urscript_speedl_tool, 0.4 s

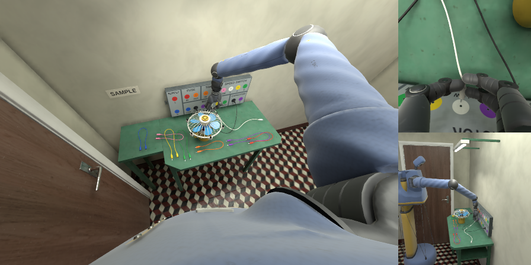R 114 772 823, -2 100 7, -93 1 -36, 0, tips 0 -12 159, 15 5 159, -15 11 161. Base. Head -12 53. Camera 848, 0 80 60, 100 0 0

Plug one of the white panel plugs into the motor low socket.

speedl(in_tool([-0.020, -0.003, 0.004, 0.00, -0.07, -0.04]), a=5)
rq_move(255)
set_thumb([0.000, 0.000, 0.000])
set_index([0.000, 0.000, 0.000])
set_middle([0.000, 0.000, 0.000])
set_base([0.000, 0.000, 0.000])
set_head([0.00, 0.00])
